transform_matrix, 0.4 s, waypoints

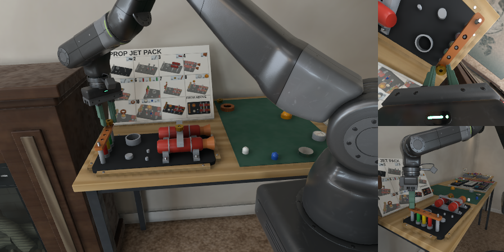R 525 499 890, -1 0 -100, -59 81 0, 26. Camera -235 312 1229, 89 -9 -45, -13 -99 -4
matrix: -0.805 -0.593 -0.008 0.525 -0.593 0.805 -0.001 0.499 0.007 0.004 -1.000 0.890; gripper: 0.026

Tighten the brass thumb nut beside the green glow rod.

matrix: -0.975 0.222 -0.007 0.525 0.222 0.975 0.005 0.499 0.008 0.003 -1.000 0.890; gripper: 0.000
